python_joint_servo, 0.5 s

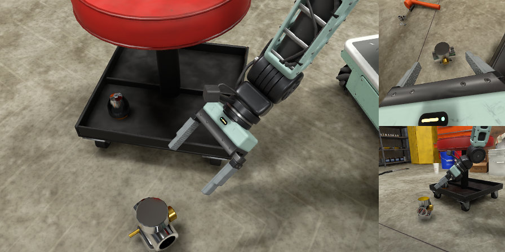R joints -28 56 -17 114 -13 -43 21, 810 44 198, 74 26 -62, 33 -95 0, 110. Torso joints 49. Camera 887 430 775, -12 -64 -76, -98 22 -2
arm.servo_j([-0.490, 0.979, -0.296, 1.992, -0.233, -0.745, 0.362])
arm.gripper.move(0.110)
torso.move(0.049)

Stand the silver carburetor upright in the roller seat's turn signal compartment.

arm.servo_j([-0.449, 1.193, -0.280, 1.814, -0.187, -0.960, 0.322])
